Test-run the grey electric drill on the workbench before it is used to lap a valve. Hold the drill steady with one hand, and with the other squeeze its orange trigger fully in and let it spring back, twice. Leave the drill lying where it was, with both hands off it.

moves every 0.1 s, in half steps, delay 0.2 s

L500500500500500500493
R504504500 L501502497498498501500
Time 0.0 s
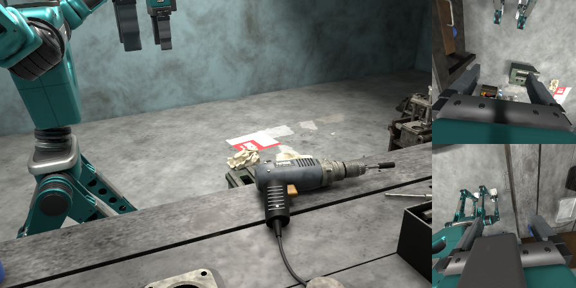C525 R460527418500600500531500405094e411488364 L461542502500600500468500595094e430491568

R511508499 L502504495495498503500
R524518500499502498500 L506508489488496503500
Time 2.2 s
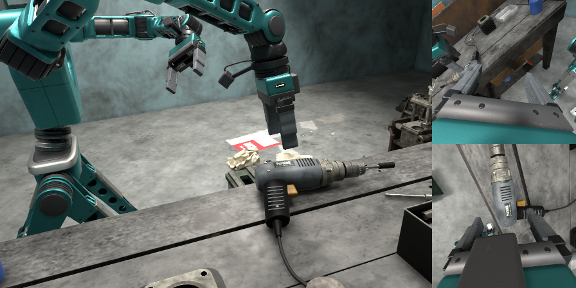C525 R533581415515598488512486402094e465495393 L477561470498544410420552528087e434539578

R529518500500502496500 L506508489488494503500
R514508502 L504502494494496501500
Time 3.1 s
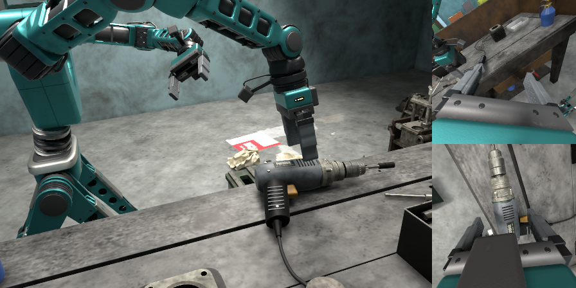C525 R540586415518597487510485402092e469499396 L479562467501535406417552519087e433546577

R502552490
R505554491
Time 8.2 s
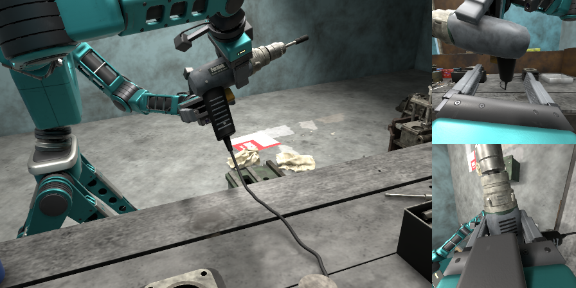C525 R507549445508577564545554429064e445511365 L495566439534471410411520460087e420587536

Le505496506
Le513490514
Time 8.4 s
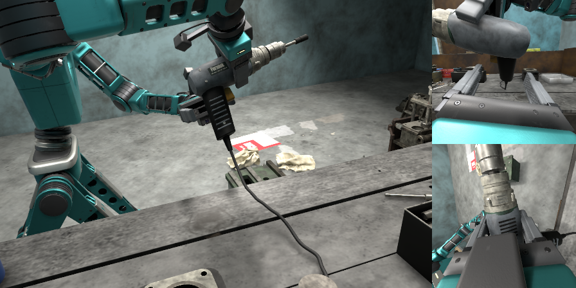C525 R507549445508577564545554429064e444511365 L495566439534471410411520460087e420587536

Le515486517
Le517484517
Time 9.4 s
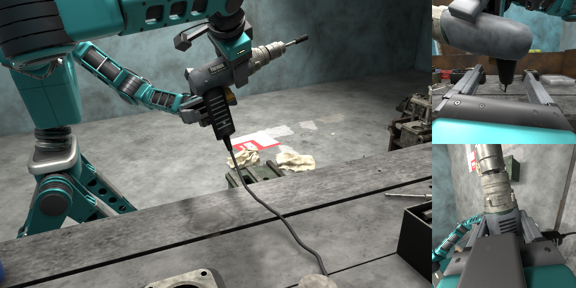C525 R507550445508577564545554429064e444511365 L496565433534470411411520459087e426581535

L511486466
L510490469
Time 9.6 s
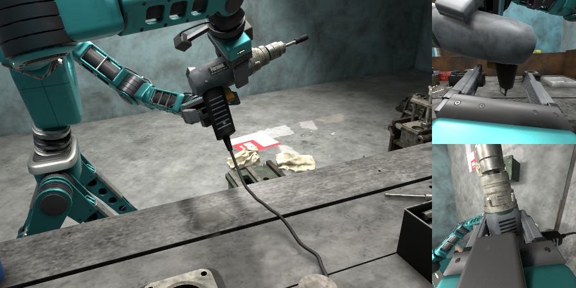C525 R507549445508577564545554429064e444510365 L498563429534470411411521459087e428579531

L507492477
R498492501503500501500 L505492487
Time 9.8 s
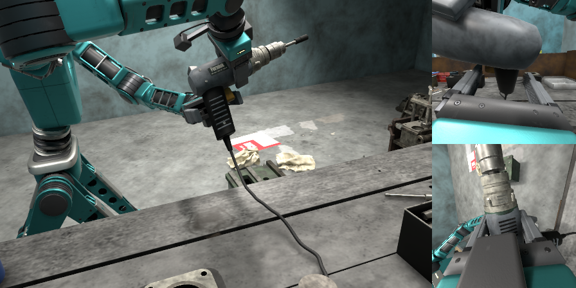C525 R507549445508577564545554429064e444510365 L499562426534470411411521459087e429578527

L502496495
R499492498500500500500
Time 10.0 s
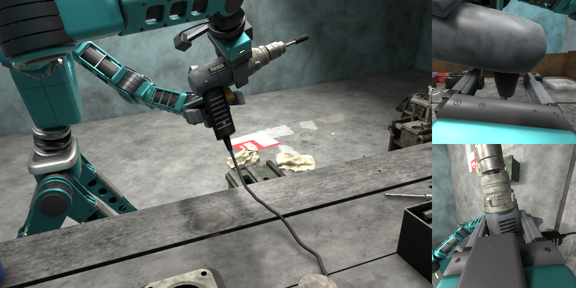C525 R507549445507576564545555429064e445511365 L500561424534470411411521459087e429577526

hold
L498500501499500498460
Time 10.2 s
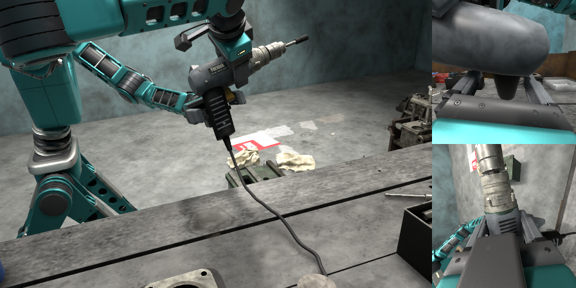C525 R507550445507577564545555429064e445511365 L500561424534470411411521459087e429576525

L500500500499500498460
L500498500500500500460
L498498501500500500460
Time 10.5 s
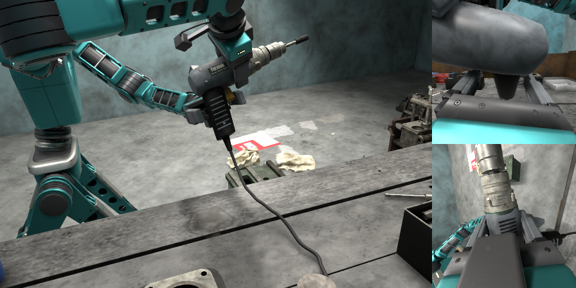C525 R507550445507577564545555429064e445510365 L500561424533469411411521459085e429577525

L495496498500500500460
L497498499500500500490
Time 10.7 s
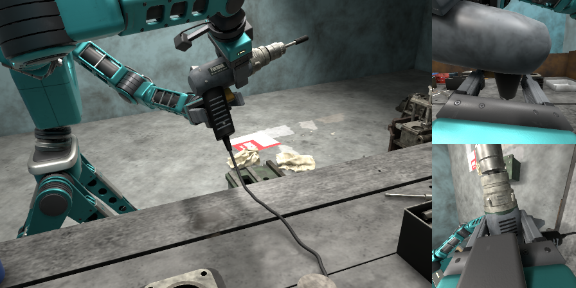C525 R507550445507577564545555429064e445510365 L500561424534470411411521459068e429577525

L498498501500500500490
L498498501499500498490
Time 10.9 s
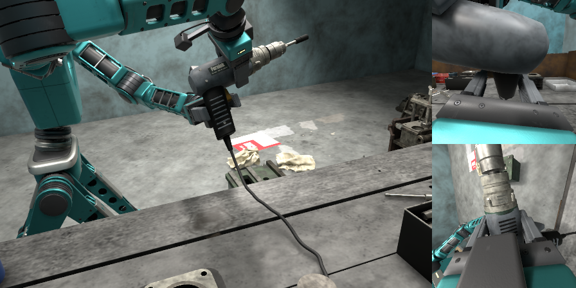C525 R507549445507577564545554429064e445510365 L500561424534470411411520459062e429577525

L498498501499500498490
hold
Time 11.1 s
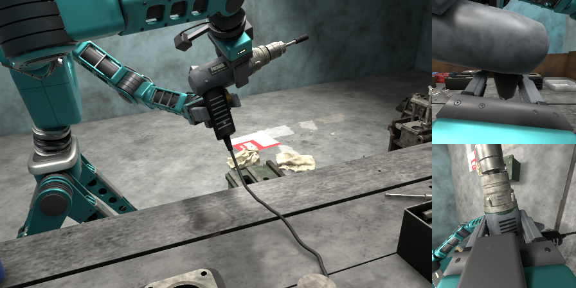C525 R507549445507577564545555429064e445510365 L500561424534470411411520459062e429577525

hold
hold
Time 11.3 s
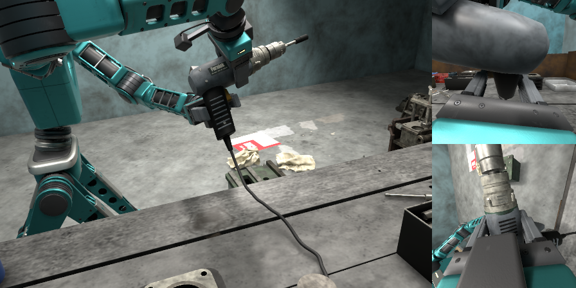C525 R507549445507577564545554429064e445510365 L500561424533469411411520460061e429577525

L500496500499498498526
hold
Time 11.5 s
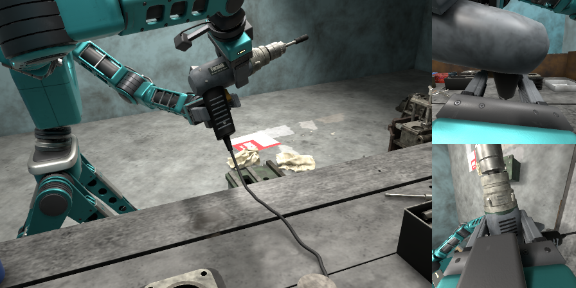C525 R507549445507577564545554429064e445510365 L500561424533469411411520460061e429577525

L498498501
hold
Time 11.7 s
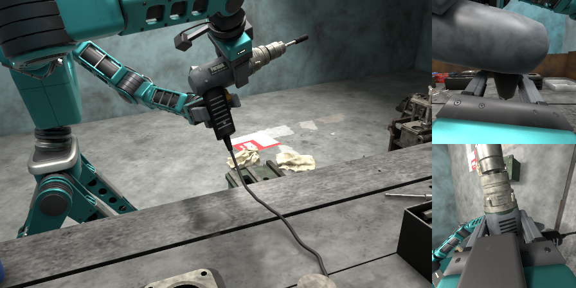C525 R507549445507577564545554429064e445510365 L500561424534469411411520459067e429577525

hold
hold
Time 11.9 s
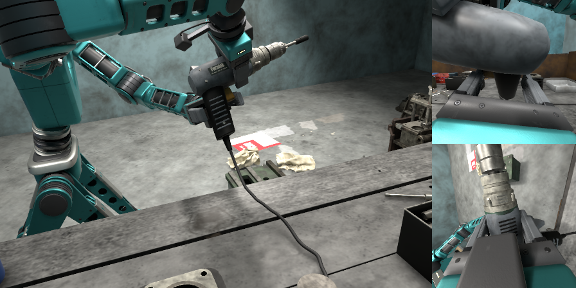C525 R507550445507577564545555429064e445510365 L500561424534469411411521459087e429577525

hold
hold
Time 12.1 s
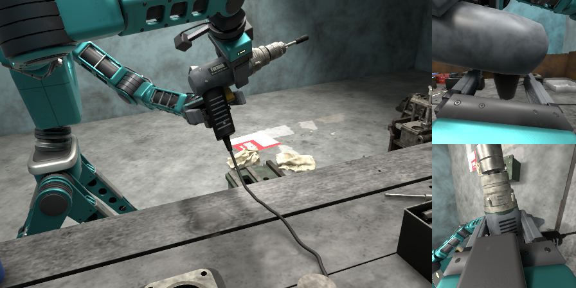C525 R507550445507577564545555429064e445510365 L500561424534469411411521459087e429577525

L500498500500500500460
L498498501500500500460
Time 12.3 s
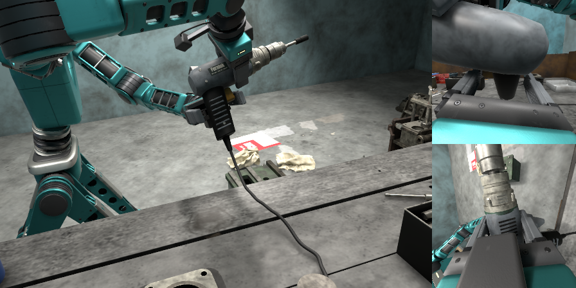C525 R507550445507577564545555429064e445510365 L500561424534469411411521459087e429577525

L498498501500500500460
L498500501500500500460
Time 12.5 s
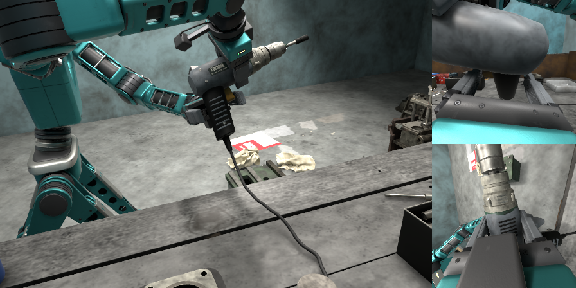C525 R507550445507577564545555429064e445510365 L500561424534469411411521459079e429577525

L496498497502502499460
L498498501502500499490
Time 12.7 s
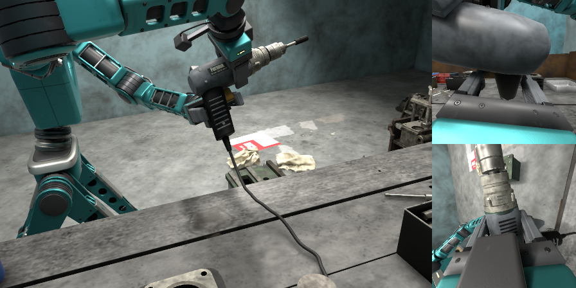C525 R507550445507577564545555429064e445510365 L500561424534469411411520459067e429577525

L498498501500500500490e504496505
L499498498500500500490e506494504
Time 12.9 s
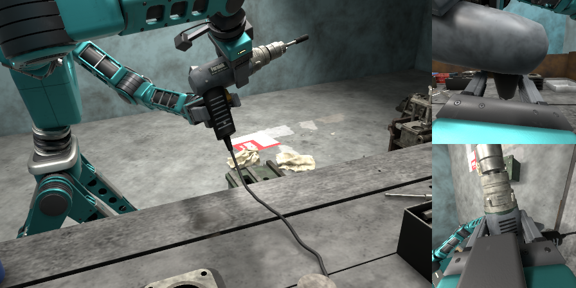C525 R507549445508576564545555430064e444511365 L500561424534469411411521459062e429577525

L500498500501500497490
hold
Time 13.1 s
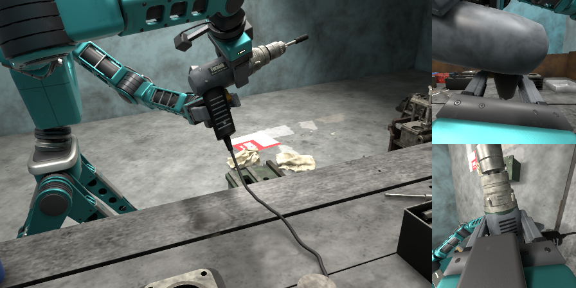C525 R507549445507577564545554429064e445511365 L500561424534469411411520459061e430576526

hold
hold
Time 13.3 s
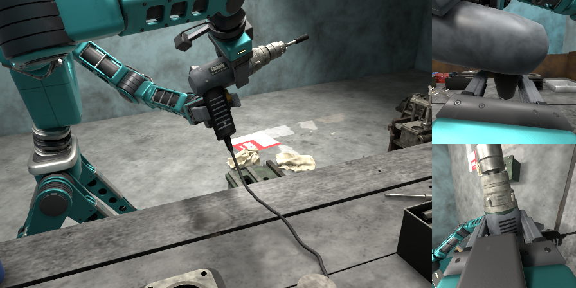C525 R507549445508576564546554430064e444511365 L500561424534469411411520459061e430576526

hold
hold
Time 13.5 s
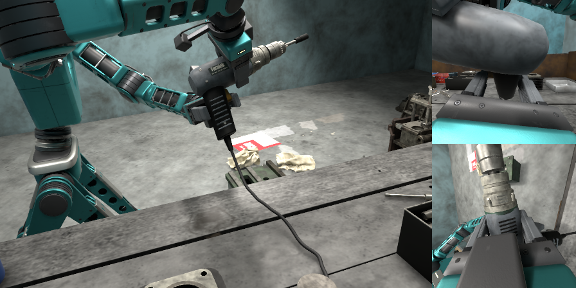C525 R507549445508576564546554430064e444511365 L500561424534469411411520459061e430576526

hold
hold
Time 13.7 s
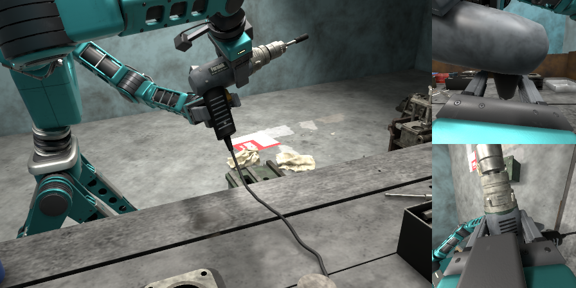C525 R507549445508576564546554430064e444511365 L500561424534469411411520459061e430576526

L499498498
hold
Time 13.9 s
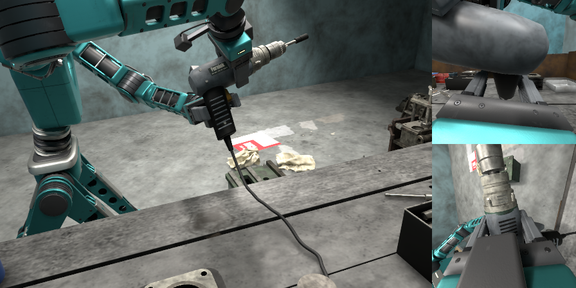C525 R507549445508576564546554430064e444511365 L500561424534469411411520459061e430576526

hold
hold
